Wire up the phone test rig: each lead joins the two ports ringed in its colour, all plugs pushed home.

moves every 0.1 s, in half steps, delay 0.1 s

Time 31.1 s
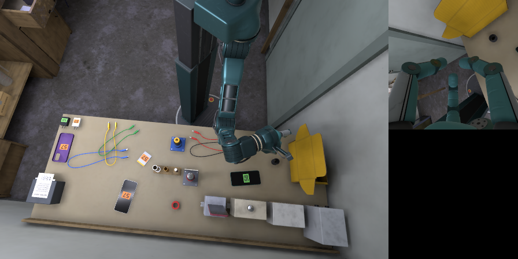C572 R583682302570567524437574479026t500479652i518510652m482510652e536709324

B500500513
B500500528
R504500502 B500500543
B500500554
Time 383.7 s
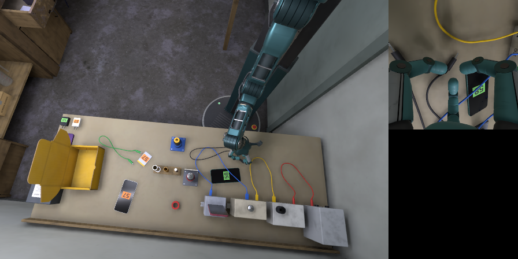C572 R566761292525587457447475419024t500480636i518510637m482510636e567692362

R502518492
R502518498
R502518500
R502516498
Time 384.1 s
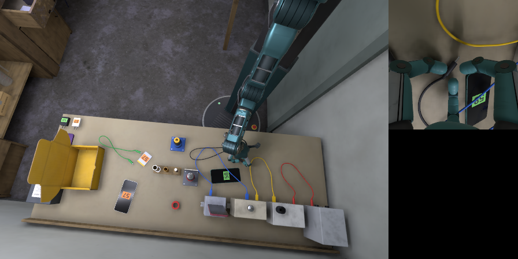C572 R566765290528587459452475416024t500480636i518510637m482510636e565691358

R500510498
hold
Rt500499501m499500501
hold
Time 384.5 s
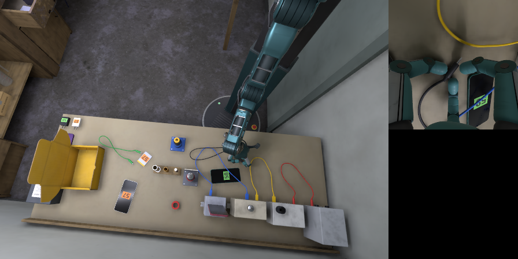C572 R566767290528587458452475416024t500480636i518510637m483510635e565690357

R500506500t500502501i497499500m501499501
Rt500504501i496497500m503498501
Rt500504501
Rt500504501i495497500m504498501
